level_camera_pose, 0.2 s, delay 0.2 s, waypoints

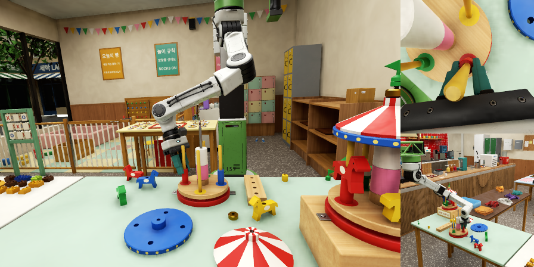R -79 290 766, 28 93 -26, -69 0 -73, 21. Base. Camera 382, -1 20 98, 100 5 0
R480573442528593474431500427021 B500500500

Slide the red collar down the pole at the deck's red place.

R480574442527593474430500428034
